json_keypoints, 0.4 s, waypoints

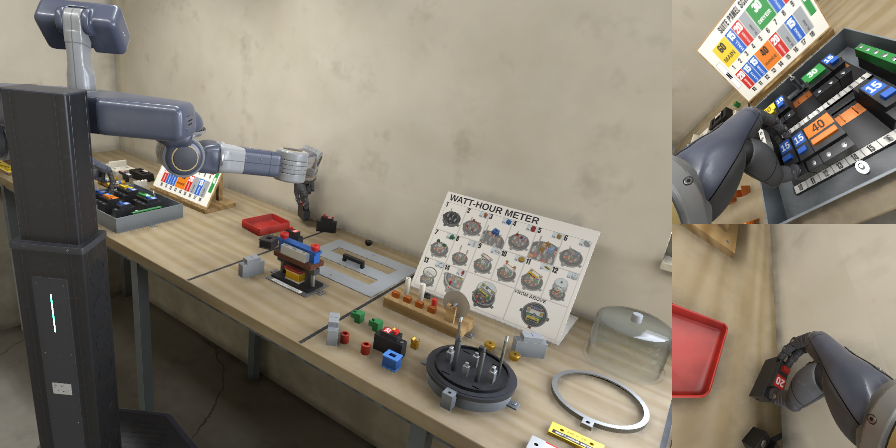R 632 -484 74, 8 -18 -98, 92 39 0, 43, tips 15 16 124, 24 78 125, 6 70 125, -10 42 57, -22 42 51. L 563 242 70, 1 1 -100, -79 62 0, 39, tips 16 -16 125, 24 -69 125, 7 -69 126, -10 -43 56, -22 -42 51. Base. Camera -1147 -631 658, 94 1 -34, 4 -100 9
{"right": {"points": [622.7, -463.3, 191.7, 603.2, -496.7, 73.9, 660.8, -472.0, 74.0], "thumb": [14.6, 16.4, 124.2], "index": [23.9, 77.9, 125.5], "middle": [6.3, 70.3, 125.1], "ring": [-9.9, 42.1, 56.5], "little": [-21.8, 41.6, 51.4]}, "left": {"points": [562.0, 240.8, 190.1, 540.3, 260.4, 70.1, 586.4, 224.2, 70.1], "thumb": [16.0, -15.6, 124.5], "index": [24.3, -69.4, 125.4], "middle": [7.0, -68.9, 125.7], "ring": [-10.0, -43.2, 55.7], "little": [-22.0, -42.2, 50.5]}, "base": [0.0, 0.0, 0.000]}

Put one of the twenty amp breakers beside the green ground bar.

{"right": {"points": [623.8, -463.1, 201.3, 610.8, -493.7, 83.5, 655.1, -474.7, 83.5], "thumb": [17.0, 37.4, 120.1], "index": [22.8, 65.1, 123.5], "middle": [5.5, 60.7, 122.0], "ring": [-10.7, 42.8, 55.8], "little": [-21.2, 40.7, 52.1]}, "left": {"points": [561.8, 240.7, 167.3, 545.3, 256.0, 47.5, 579.6, 229.0, 47.2], "thumb": [16.8, -38.2, 119.6], "index": [23.0, -60.0, 123.3], "middle": [6.0, -58.2, 122.5], "ring": [-10.1, -43.4, 55.6], "little": [-21.4, -41.3, 50.9]}}
